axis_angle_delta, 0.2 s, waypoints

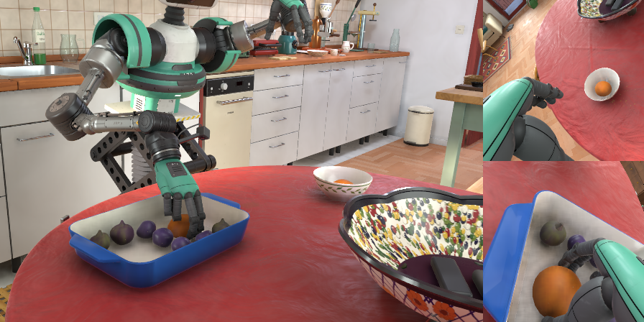R 611 -461 20, 0 0 -100, 95 -30 0, 67, tips 15 5 124, 24 87 125, 6 88 125, -10 40 66, -21 39 60. L 489 31 387, 0 0 -100, -100 0 0, 96, tips 15 12 123, 21 -106 124, 4 -106 125, -13 -107 122, -28 -104 102. Camera 1284 -1120 444, -60 75 -29, 77 64 5

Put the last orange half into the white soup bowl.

right position: 0.0 0.0 -0.1; rotation: 0.33 0.94 -0.06 0.3; gripper: 5.1; thumb: 0.0 0.8 0.0; index: 0.0 -0.4 0.0; middle: 0.0 -0.3 0.0; ring: 0.0 0.0 -0.1; little: 0.0 0.1 -0.1
left position: 0.0 0.0 0.0
